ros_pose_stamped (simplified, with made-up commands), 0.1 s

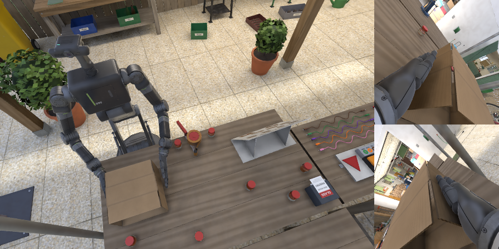R 527 -88 121, 49 87 -10, 84 -50 -22, 30, tips 56 104 74, 27 144 97, 4 154 101, -18 145 97, -40 123 85. L 539 119 122, 37 -93 -10, -90 -38 22, 30, tips 55 -104 74, 27 -144 97, 4 -153 102, -17 -145 98, -39 -120 88. Base. Camera 982 235 1281, -51 15 -84, 36 93 -5
right_pose: {position: {x: 0.5265, y: -0.0884, z: 0.1211}, orientation: {x: -0.677, y: -0.300, z: -0.539, w: 0.400}}
right_gripper: {position: 0.0297}
right_thumb: {thumb_x: 0.0557, thumb_y: 0.1039, thumb_z: 0.0744}
right_index: {index_x: 0.0269, index_y: 0.1436, index_z: 0.0965}
right_middle: {middle_x: 0.0041, middle_y: 0.1537, middle_z: 0.1015}
right_ring: {ring_x: -0.0182, ring_y: 0.1453, ring_z: 0.0970}
right_little: {little_x: -0.0396, little_y: 0.1228, little_z: 0.0855}
left_pose: {position: {x: 0.5392, y: 0.1190, z: 0.1220}, orientation: {x: 0.656, y: -0.348, z: 0.509, w: 0.435}}
left_gripper: {position: 0.0297}
left_thumb: {thumb_x: 0.0555, thumb_y: -0.1039, thumb_z: 0.0741}
left_index: {index_x: 0.0267, index_y: -0.1439, index_z: 0.0968}
left_middle: {middle_x: 0.0043, middle_y: -0.1535, middle_z: 0.1019}
left_ring: {ring_x: -0.0173, ring_y: -0.1448, ring_z: 0.0977}
left_little: {little_x: -0.0393, little_y: -0.1204, little_z: 0.0884}
base: {forward: 0.0000, left: 0.0000, turn_left: 0.000}

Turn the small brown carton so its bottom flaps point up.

right_pose: {position: {x: 0.5269, y: -0.0875, z: 0.1213}, orientation: {x: -0.677, y: -0.300, z: -0.539, w: 0.400}}
right_gripper: {position: 0.0296}
right_thumb: {thumb_x: 0.0558, thumb_y: 0.1033, thumb_z: 0.0746}
right_index: {index_x: 0.0269, index_y: 0.1435, index_z: 0.0966}
right_middle: {middle_x: 0.0040, middle_y: 0.1536, middle_z: 0.1016}
right_ring: {ring_x: -0.0185, ring_y: 0.1455, ring_z: 0.0969}
right_little: {little_x: -0.0396, little_y: 0.1229, little_z: 0.0853}
left_pose: {position: {x: 0.5394, y: 0.1179, z: 0.1221}, orientation: {x: 0.656, y: -0.348, z: 0.509, w: 0.435}}
left_thumb: {thumb_x: 0.0557, thumb_y: -0.1038, thumb_z: 0.0742}
left_index: {index_x: 0.0266, index_y: -0.1438, index_z: 0.0968}
left_middle: {middle_x: 0.0047, middle_y: -0.1534, middle_z: 0.1013}
left_ring: {ring_x: -0.0173, ring_y: -0.1440, ring_z: 0.0980}
left_little: {little_x: -0.0399, little_y: -0.1229, little_z: 0.0851}
base: {forward: -0.0001, left: 0.0000, turn_left: 0.000}
